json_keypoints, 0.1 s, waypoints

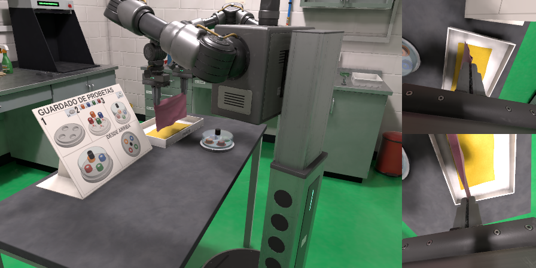R 551 -178 185, 0 0 -100, 98 17 0, 2. L 512 45 184, -1 0 -100, 98 18 0, 2. Base. Camera -419 937 532, 57 -74 -36, -79 -62 3
{"right": {"points": [551.3, -178.1, 304.8, 540.0, -180.3, 184.9, 562.1, -176.4, 184.8]}, "left": {"points": [513.0, 44.9, 304.2, 523.3, 47.4, 184.2, 501.3, 43.3, 184.3]}, "base": [0.0, 0.0, 0.000]}

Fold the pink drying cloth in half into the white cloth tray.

{"right": {"points": [561.0, -176.7, 305.2, 550.8, -178.6, 185.1, 572.0, -174.9, 185.2]}, "left": {"points": [522.7, 46.1, 304.4, 532.5, 48.4, 184.3, 511.0, 44.6, 184.5]}}
